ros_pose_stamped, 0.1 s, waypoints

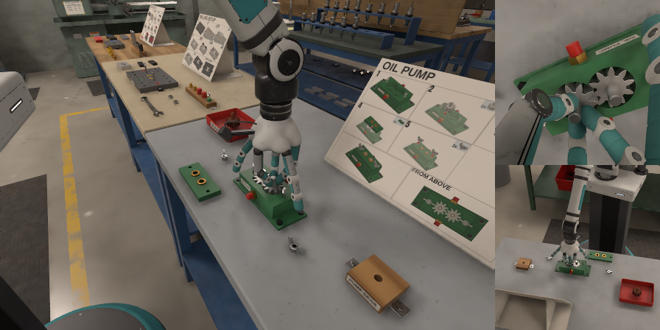R 621 17 70, 1 -4 -100, 91 42 -1, 5, tips 0 -12 147, 89 -29 145, 5 7 147, -6 8 147, -95 -31 143. Base. Camera 422 -411 432, 26 78 -57, 95 -31 0
pose: {position: {x: 0.6215, y: 0.0166, z: 0.0700}, orientation: {x: 0.541, y: 0.841, z: -0.013, w: 0.015}}
gripper: {position: 0.0048}
thumb: {thumb_x: 0.0000, thumb_y: -0.0119, thumb_z: 0.1467}
index: {index_x: 0.0895, index_y: -0.0290, index_z: 0.1454}
middle: {middle_x: 0.0051, middle_y: 0.0073, middle_z: 0.1469}
ring: {ring_x: -0.0063, ring_y: 0.0084, ring_z: 0.1472}
little: {little_x: -0.0954, little_y: -0.0311, little_z: 0.1428}
base: {forward: 0.0000, left: 0.0000, turn_left: 0.000}

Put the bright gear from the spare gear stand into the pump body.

pose: {position: {x: 0.6212, y: 0.0164, z: 0.0640}, orientation: {x: 0.541, y: 0.841, z: -0.014, w: 0.015}}
gripper: {position: 0.0082}
thumb: {thumb_x: 0.0000, thumb_y: 0.0118, thumb_z: 0.1308}
index: {index_x: 0.0891, index_y: -0.0287, index_z: 0.1456}
middle: {middle_x: -0.0074, middle_y: -0.0106, middle_z: 0.1321}
ring: {ring_x: 0.0059, ring_y: -0.0125, ring_z: 0.1312}
little: {little_x: -0.0953, little_y: -0.0311, little_z: 0.1428}
base: {forward: -0.0002, left: 0.0000, turn_left: 0.000}
